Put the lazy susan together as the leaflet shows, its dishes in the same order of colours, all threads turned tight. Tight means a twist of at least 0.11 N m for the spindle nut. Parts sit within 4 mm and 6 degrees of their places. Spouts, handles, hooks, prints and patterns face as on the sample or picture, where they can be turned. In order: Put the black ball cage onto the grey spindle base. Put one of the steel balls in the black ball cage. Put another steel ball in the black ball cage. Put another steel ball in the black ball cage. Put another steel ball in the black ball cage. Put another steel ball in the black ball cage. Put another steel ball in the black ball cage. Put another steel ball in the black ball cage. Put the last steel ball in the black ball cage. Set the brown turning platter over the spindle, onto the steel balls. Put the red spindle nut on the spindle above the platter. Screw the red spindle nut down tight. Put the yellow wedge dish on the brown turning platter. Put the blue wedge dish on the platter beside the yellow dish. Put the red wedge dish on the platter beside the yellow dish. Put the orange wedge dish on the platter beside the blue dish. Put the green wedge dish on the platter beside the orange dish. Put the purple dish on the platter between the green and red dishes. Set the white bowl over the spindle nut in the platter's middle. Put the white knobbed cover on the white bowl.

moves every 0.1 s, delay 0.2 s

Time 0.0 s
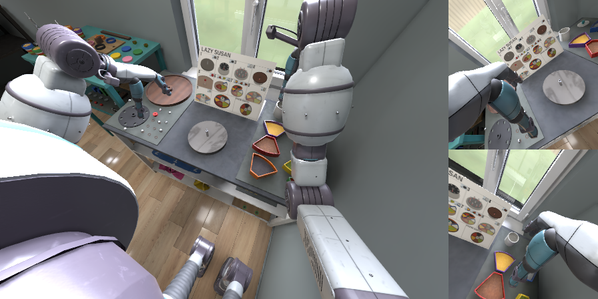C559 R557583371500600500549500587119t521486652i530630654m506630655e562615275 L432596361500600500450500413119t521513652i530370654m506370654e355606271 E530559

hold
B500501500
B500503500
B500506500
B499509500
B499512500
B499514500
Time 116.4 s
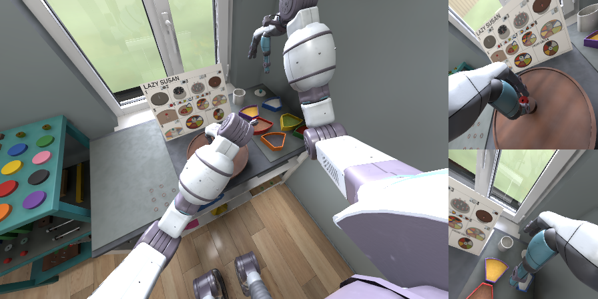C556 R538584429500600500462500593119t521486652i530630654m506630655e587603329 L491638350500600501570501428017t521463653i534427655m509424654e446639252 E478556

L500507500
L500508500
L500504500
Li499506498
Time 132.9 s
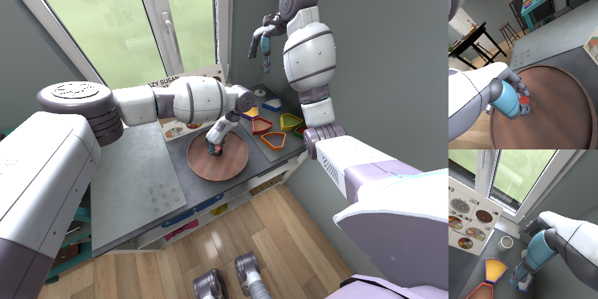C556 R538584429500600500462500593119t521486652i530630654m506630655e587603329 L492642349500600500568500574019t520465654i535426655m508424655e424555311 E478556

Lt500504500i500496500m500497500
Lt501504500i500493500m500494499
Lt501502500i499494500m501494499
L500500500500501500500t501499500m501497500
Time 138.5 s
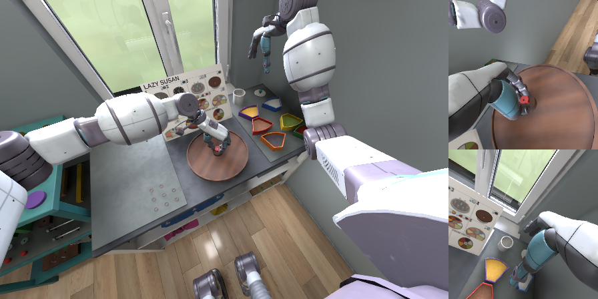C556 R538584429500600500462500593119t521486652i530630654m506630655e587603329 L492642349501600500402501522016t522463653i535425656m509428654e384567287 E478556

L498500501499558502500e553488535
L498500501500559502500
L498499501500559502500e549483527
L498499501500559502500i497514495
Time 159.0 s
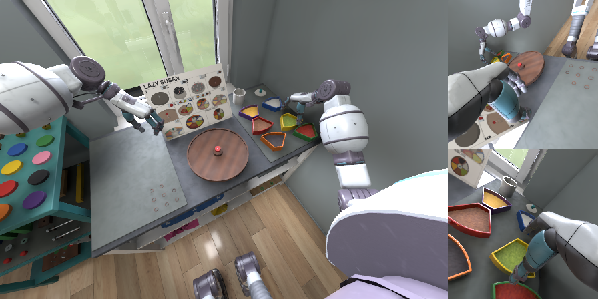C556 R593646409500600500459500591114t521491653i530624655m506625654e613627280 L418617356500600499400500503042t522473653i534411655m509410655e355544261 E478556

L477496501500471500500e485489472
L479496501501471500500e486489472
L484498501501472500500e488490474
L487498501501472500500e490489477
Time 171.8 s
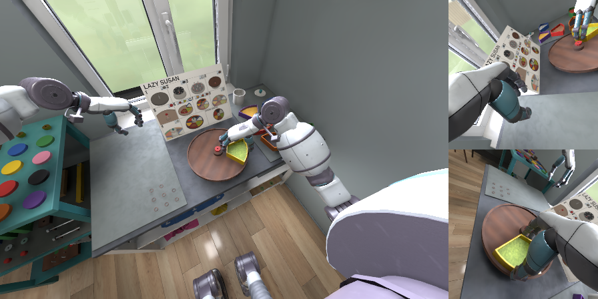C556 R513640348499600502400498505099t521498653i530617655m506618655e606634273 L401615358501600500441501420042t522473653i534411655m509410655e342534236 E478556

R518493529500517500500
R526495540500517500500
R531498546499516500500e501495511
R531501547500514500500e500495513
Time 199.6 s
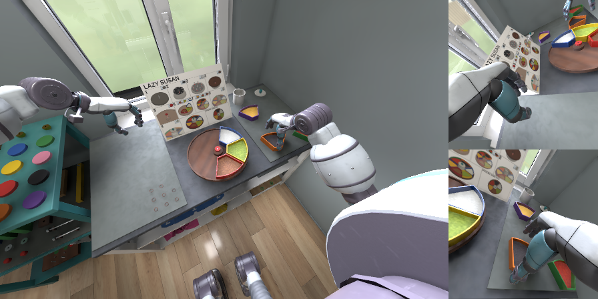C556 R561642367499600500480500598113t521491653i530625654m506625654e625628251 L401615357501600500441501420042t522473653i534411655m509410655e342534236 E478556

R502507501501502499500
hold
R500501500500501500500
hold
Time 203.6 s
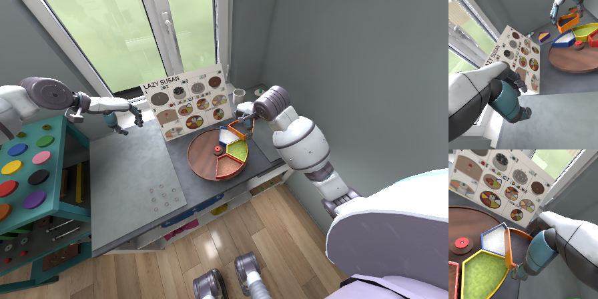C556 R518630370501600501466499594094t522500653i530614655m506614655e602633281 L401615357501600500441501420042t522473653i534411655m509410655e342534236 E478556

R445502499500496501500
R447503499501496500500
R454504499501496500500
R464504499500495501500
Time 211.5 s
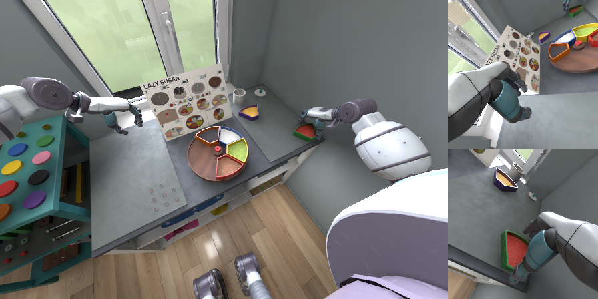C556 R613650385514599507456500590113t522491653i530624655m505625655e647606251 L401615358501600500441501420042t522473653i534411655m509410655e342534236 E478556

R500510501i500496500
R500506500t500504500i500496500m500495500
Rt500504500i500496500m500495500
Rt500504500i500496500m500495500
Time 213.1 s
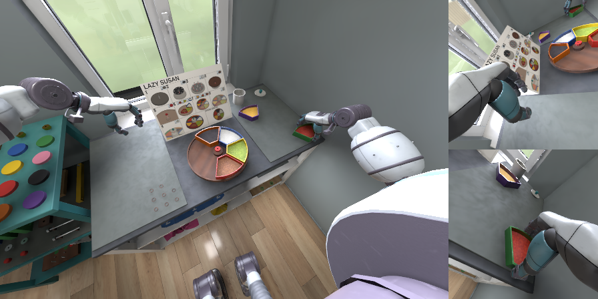C556 R613655385513599507455500589094t521501654i530615655m505616655e646608250 L401615357501600500441501420042t522473653i534411655m509410655e342534236 E478556

R469471492500485500500
R457474489500485500500
R450479487500486500500
R448483487499488501500e499498513
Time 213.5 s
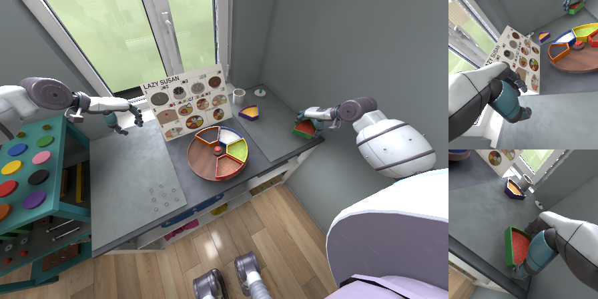C556 R606646384512599510442499581094t521501654i530615655m505616655e650602252 L401615358501600500441501420042t522473653i534411655m509410655e342534236 E478556

R447485487499490501500
R446487487500491501500
R446489486500492501500
R446490486500492501500
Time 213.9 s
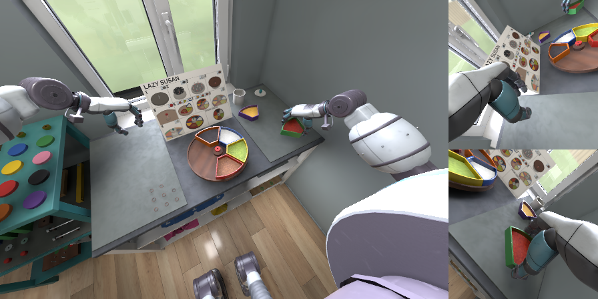C556 R585638378511599511428500570094t521501654i530615655m505616655e651601257 L401615358501600500441501420042t522473653i534411655m509410655e342534236 E478556

R446490487500492501500e491505522
R446491487500493501500e487508524
R446492487500494501500e484511524
R446491487500494501500e481512525
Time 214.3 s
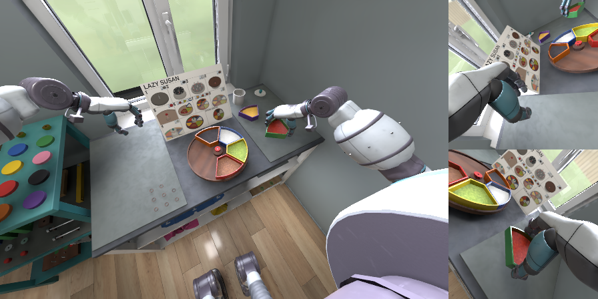C556 R562634373509599513421500561094t521501654i530615655m505616655e648601265 L401615358501600500441501419042t522473653i534411655m509410655e342534236 E478556

R445492486500493501500e477515526
R445493486500493501500e473517526
R445494486500494501500e470518526
R446493487500494500500e467518526
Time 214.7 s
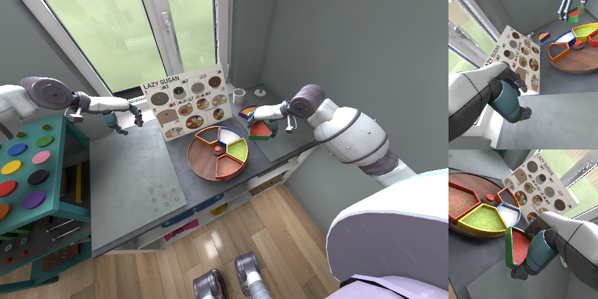C556 R540631367508599513415500553094t521501654i530615655m505616655e640606276 L401615357501600500441501420042t522473653i534411655m509410655e342534236 E478556

R446494486500493501500e463519525
R446494486500493501500e461519524
R446496486499493501500e459518523
R445496486500492501500e457516523
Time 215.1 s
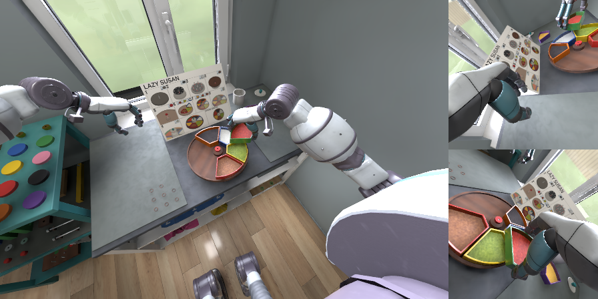C556 R517629361507599514411500545094t521501654i530615655m505616655e626614287 L401615358501600500441501420042t522473653i534411655m509410655e342534236 E478556

R445498486500491501500e457515521
R446499486500490501500e456513520
R446500487500488501500e457511519
R448504487500486500500e459509516
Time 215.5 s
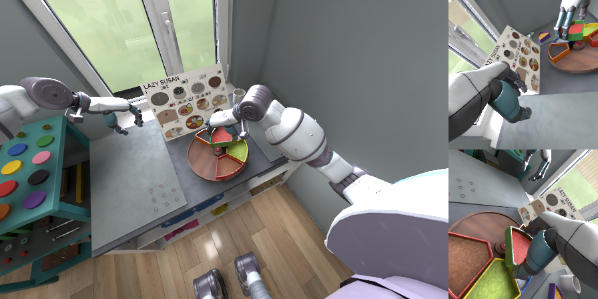C556 R494628355505599514406500535094t521501654i530615655m505616655e609621296 L401615357501600500441501420042t522473653i534411655m509410655e342534236 E478556

R457508489500485500500e468505512
R468510492500486501500e479502508
R482510495499489501500
R493508497499493501500
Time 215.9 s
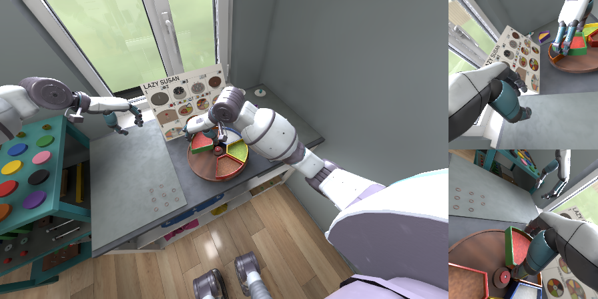C556 R473630350503599515401500516094t521501654i530615655m505616655e592625304 L402615358501600500441501420042t522473653i534411655m509410655e343534236 E478556

R499504500500496501500
hold
hold
hold
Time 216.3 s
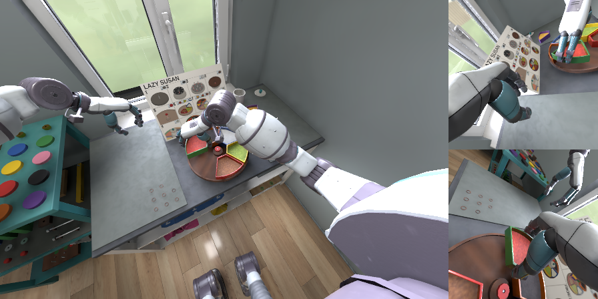C556 R467634348500599515400499505094t521501654i530615655m505616655e589625305 L401615357501600500441501420042t522473653i534411655m509410655e342534236 E478556

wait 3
R500501498501499500500
R500503496
R500508496
R500511498
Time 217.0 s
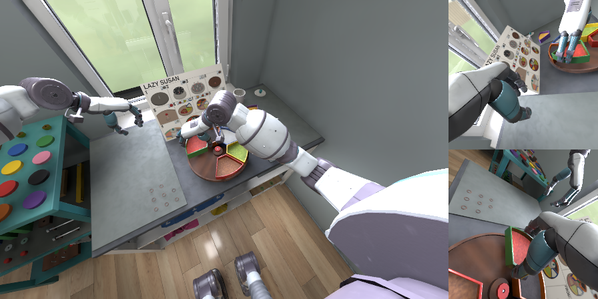C556 R468634348500599515400499504094t521501654i530615655m505616655e590625305 L401615358501600500441501420042t522473653i534411655m509410655e342534236 E478556

R501513500
R501512501
R502512502
R501510501
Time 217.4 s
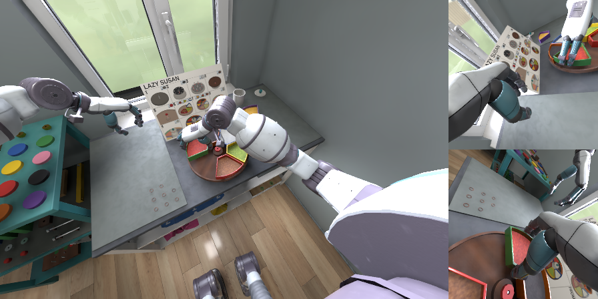C556 R468638348500599516400499503094t521501654i530615655m505616655e591626302 L401615358501600500441501420042t522473653i534411655m509410655e342534236 E478556

R500508501
R499506501
R499505501
R500504501
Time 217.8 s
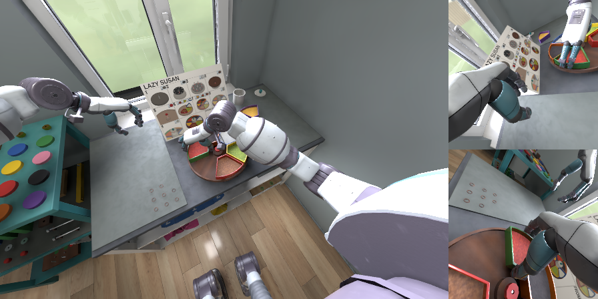C556 R468643348500599516400499503094t521501654i530615655m505616655e592627301 L401615358501600500441501420042t522473653i534411655m509410655e342534236 E478556

R500503500
hold
R500501500
hold
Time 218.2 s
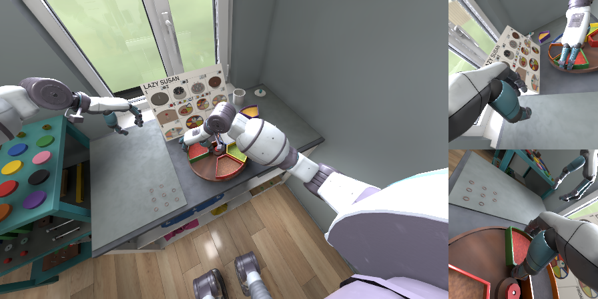C556 R468645349500599516400499503094t521501654i530615655m505616655e592627300 L401615358501600500441501420042t522473653i534411655m509410655e342534236 E478556

Rt500516501i500490501m501494500
Rt500505500i500497500m500498500
Rt500499500i500501500m500501500
R500500500
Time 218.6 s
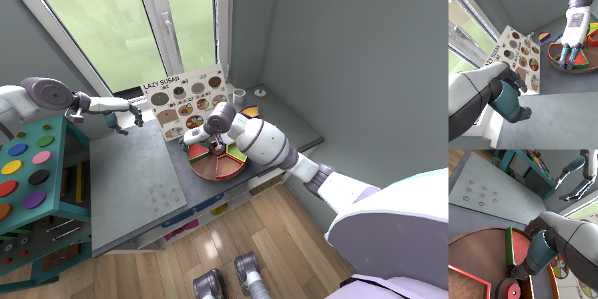C556 R468645349500599516400499503094t521501654i530615655m505616655e592627300 L401615358501600500441501420042t522473653i534411655m509410655e342534236 E478556

R500498500i500501500m500501500
R500492500t500500501i500501500m500501500
R500487500m500501500
R500484500500501500500t500496500i500505500m500505500
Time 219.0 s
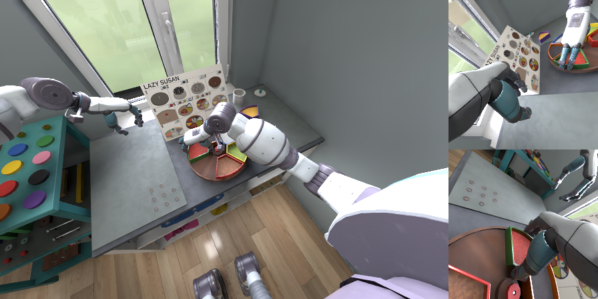C556 R468645349500599516400499503098t521499653i530617655m505617655e592627300 L401615358501600500441501420042t522473653i534411655m509410655e342534236 E478556

R501485501500503500500t500493499i500507500m500507500
R505486507499509501500
R512488514498515501500i500502500
R523492525497518500500t501498500
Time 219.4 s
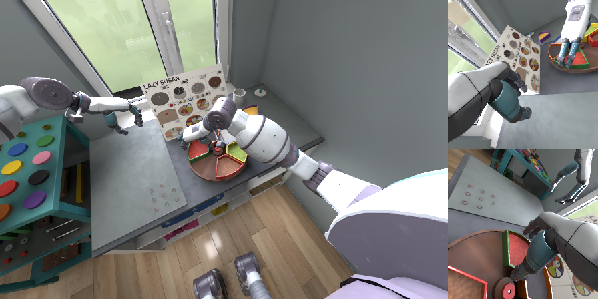C556 R468639349500599516400499505106t521496654i530623655m505621655e591626302 L401615358501600500441501420042t522473653i534411655m509410655e342534236 E478556

R532494535497518500500
R537497540498516500500m501500500
R539500541498514500500e517495497
R539501542499512500500
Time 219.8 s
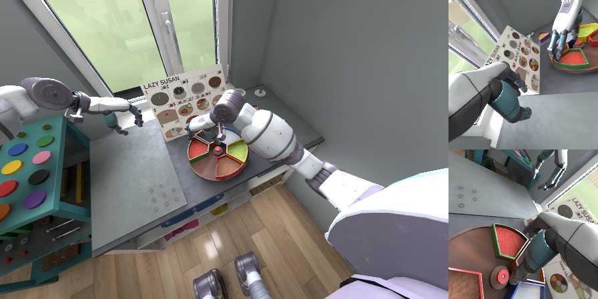C556 R477635358502599512404499528113t521491653i530624655m505624655e594625302 L401615358501600500441501419042t522473653i534411655m509410655e342534236 E478556

R538502542499511501500
R538503542500510501500
R539504541499509500500
R539504541499509500500
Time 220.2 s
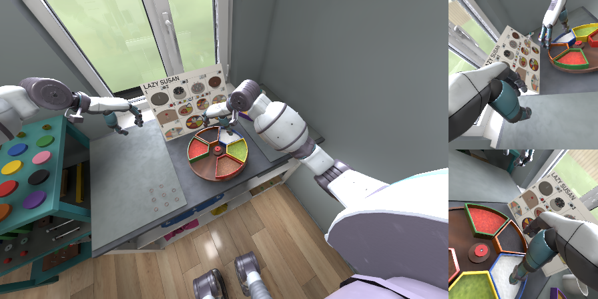C556 R493635376503600508411499546113t522491653i530624655m506624655e601622301 L401615358501600500441501420042t522473653i534411655m509410655e342534236 E478556

R539504542500509500500
R538505541500509500500
R538505541499510501500
R538506541499511501500
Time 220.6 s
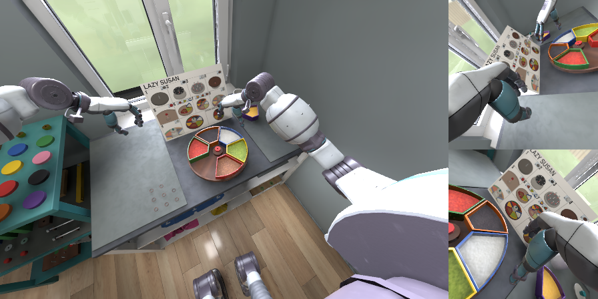C556 R509637393503600506418499557113t522491653i530624655m506624655e607618303 L401615358501600500441501420042t522473653i534411655m509410655e342534236 E478556

R538508541499512501500
R538510540499515501500e498499504
R536512538499517501500e495501503
R529514531500517501500
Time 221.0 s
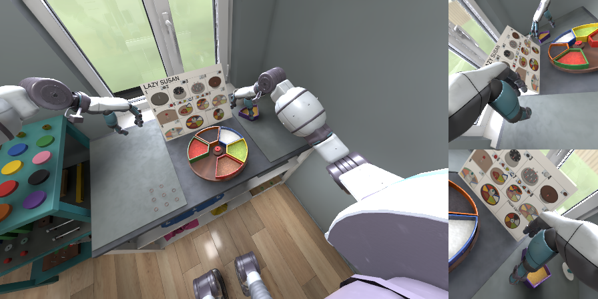C556 R525640410502600503428500569113t522491653i530624655m506624655e609615305 L401615358501600500441501419042t522473653i534411655m509410655e342534236 E478556

R521513523500517501500
R511512512500513501500
R504507505500508500500
R500503500501504500500
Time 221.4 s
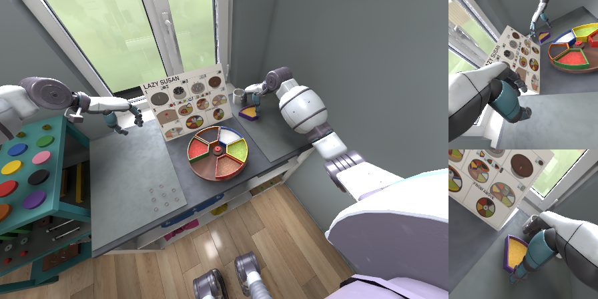C556 R537645424500600500446500584113t522491653i530624655m506624655e606615306 L401615357501600500441501420042t522473653i534411655m509410655e342534236 E478556

R499501500501502500500
hold
hold
hold
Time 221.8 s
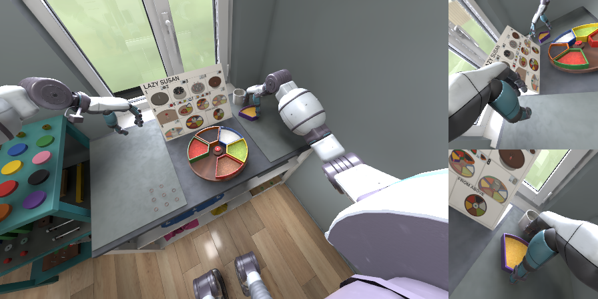C556 R538647425499600500453499588113t522491653i530624655m506624655e605617305 L401615358501600500441501420042t522473653i534411655m509410655e342534236 E478556

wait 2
R500505499
R500511498
R500516499499501499500
R500517500t500501500i500499500m500499500
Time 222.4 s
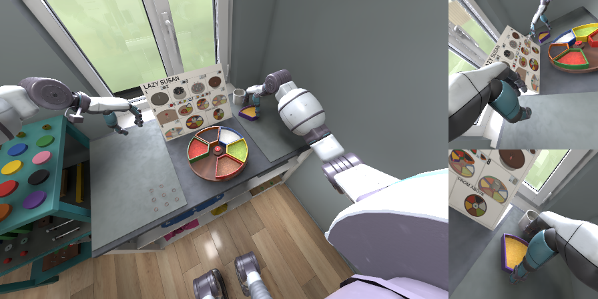C556 R538647425500600501453499588113t522491653i530624655m506624655e605617305 L401615358501600500441501420042t522473653i534411655m509410655e342534236 E478556

R500515500500500500500t500504500i500496500m500496500
R501511500t500504500
R501505500t500504500i500497500m500496500
Rt500504500i500497500m500495500
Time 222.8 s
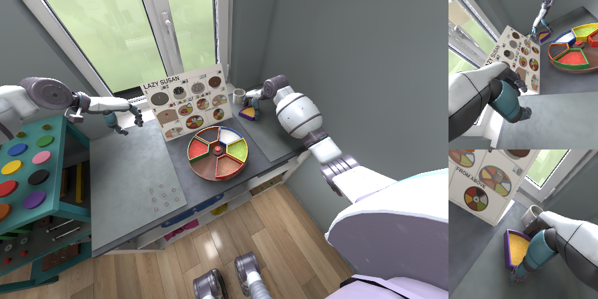C556 R538654425500600500454500589110t522493654i530623655m506623655e604619304 L402615357501600500441501420042t522473653i534411655m509410655e342534236 E478556

Rt500504500i500497500
Rt500504500i500497500m500495500
Rt499499500i500497500m500495500
Ri500497500m499500500
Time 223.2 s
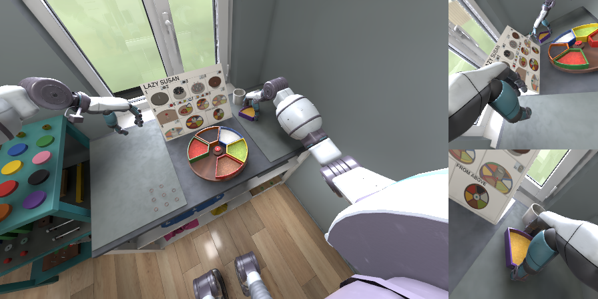C556 R538655425500600500454500589099t522498654i530618655m506617655e604619303 L401615358501600500441501420042t522473653i534411655m509410655e342534236 E478556

Rt499500500i500502500
Rt500510501i500498500m500499500
Rt501518501i500492501m500495500
Rt501524501i500486501m500492500
R500499500t501521501
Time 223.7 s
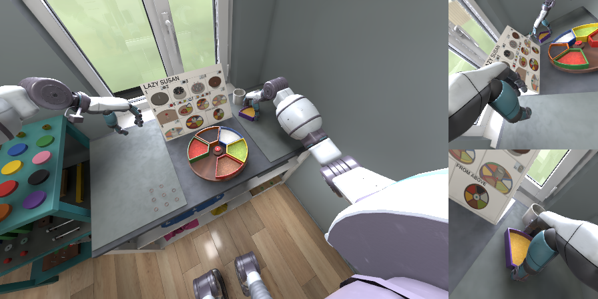C556 R538655425500600500454500589098t521498654i530617655m505616655e604619303 L401615357501600500441501420042t522473653i534411655m509410655e342534236 E478556

R499493500500499500500i500487501m500491500
R499485499500496500500t500521500
R496470497500488500500
R493459492500480500500
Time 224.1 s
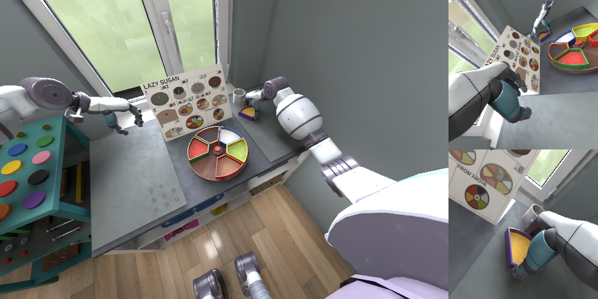C556 R538654424500600500453500588094t522501654i530616655m505616655e604619303 L401615357501600500441501420042t522473653i534411655m509410655e342534236 E478556

R484456485500474500500
R476462477499472500500
R470475472499473500500
R469485471499477501500
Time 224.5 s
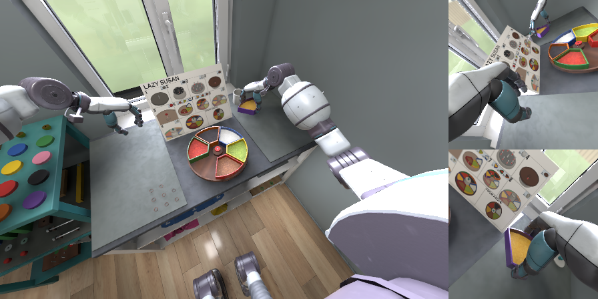C556 R533639420501600501429500570094t521502654i530616655m505616655e608612308 L401615357501600500441501420042t522473653i534411655m509410655e342534236 E478556

R470492470499478501500
R471495470499478500500
R469496464499476500500
R466496457499473501500
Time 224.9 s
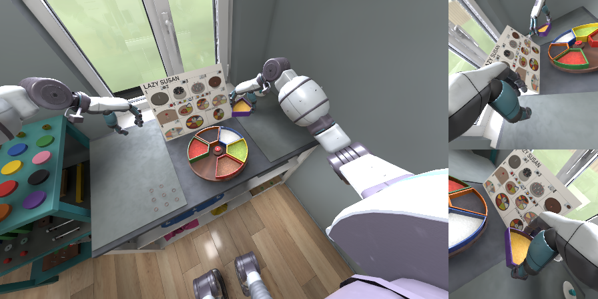C556 R522633408501600501410500543094t521502654i530616655m505616655e608610311 L401615357501600500441501420042t522473653i534411655m509410655e342534236 E478556

R466495452499473501500e489505502
R467495451499474500500
R469495449499476500500
R471495448499477500500
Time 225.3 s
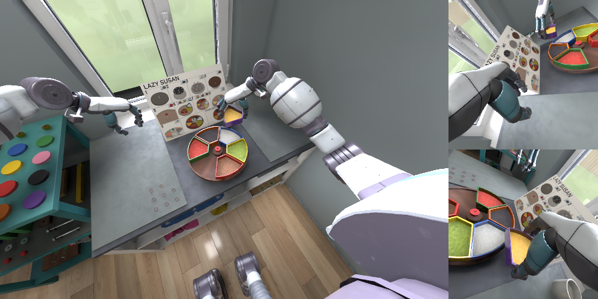C556 R508631390500600501400500507094t521501654i530616655m505616655e606611312 L401615357501600500441501420042t522473653i534411655m509410655e342534236 E478556

R472496448498478500500
R473495448498479500500
R474496447499481500500
R475496446499482500500
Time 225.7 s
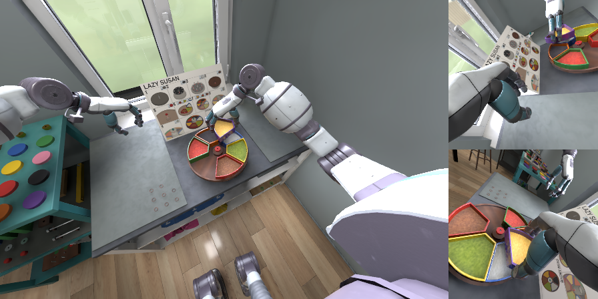C556 R497630369500600501403501475094t521501654i530616655m505616655e602613312 L401615358501600500441501420042t522473653i534411655m509410655e342534236 E478556

R475497445499481500500
R475498446499480500500
R475502449499477500500
R477506453499474500500
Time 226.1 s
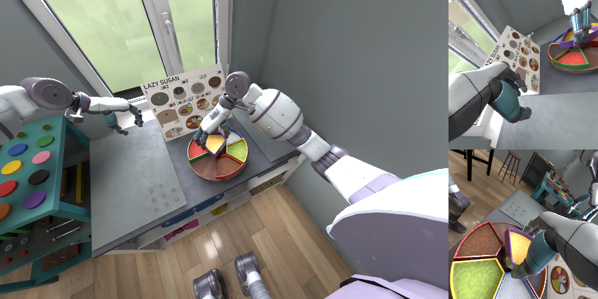C556 R487629347500600502414501450094t521502654i530616655m505616655e597615312 L401615358501600500441501420042t522473653i534411655m509410655e342534236 E478556

R483508465498475500500
R490509478498478500500e489493513
R495507490499485500500e497489514
R499505497499491500500
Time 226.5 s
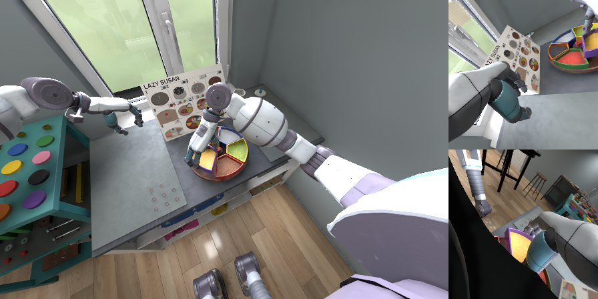C556 R479631330500600501436501423094t521502654i530616655m505616655e588618314 L402615358501600500441501420042t522473653i534411655m509410655e343534236 E478556

R500503499499496500500
R500500500500498500500
hold
hold
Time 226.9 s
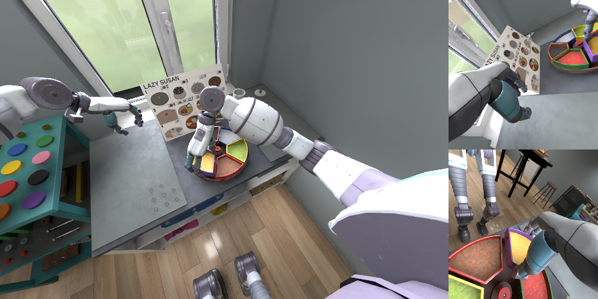C556 R478634328500600500446500416094t521502654i530616655m505616655e587615318 L402615357501600500441501420042t522473653i534411655m509410655e342534236 E478556

hold
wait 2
Re504494504
Re511483512
R500499500e515474518
